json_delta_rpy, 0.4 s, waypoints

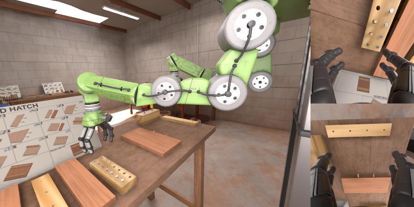R 518 -120 182, 0 0 -100, -100 1 0, 126, tips 18 -74 147, 18 74 147, -18 74 147, -18 -74 147. L 546 426 82, -1 -1 -100, -24 97 0, 86, tips 18 51 146, 18 -51 147, -18 -51 147, -18 51 147. Base. Camera -6 672 364, 65 -73 -21, -75 -65 -6

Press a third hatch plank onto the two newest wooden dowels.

{"right": {"position": {"x": 0.0, "y": 0.3, "z": 0.0}, "rotation": {"roll": 0.0, "pitch": 0.1, "yaw": 0.0}, "thumb": {"thumb_x": 0.0, "thumb_y": 0.3, "thumb_z": 0.1}, "index": {"index_x": 0.0, "index_y": -0.4, "index_z": 0.2}, "ring": {"ring_x": 0.0, "ring_y": -0.6, "ring_z": 0.1}}, "left": {"position": {"x": 18.0, "y": 68.9, "z": 1.9}, "rotation": {"roll": 0.4, "pitch": -0.2, "yaw": -13.9}, "thumb": {"thumb_x": 0.0, "thumb_y": 0.6, "thumb_z": -0.2}, "index": {"index_x": 0.0, "index_y": 0.3, "index_z": 0.0}, "middle": {"middle_x": 0.0, "middle_y": -0.4, "middle_z": 0.0}, "ring": {"ring_x": 0.0, "ring_y": 0.0, "ring_z": 0.1}}, "base": {"forward": 0.1, "left": 0.0, "turn_left": 0.0}}
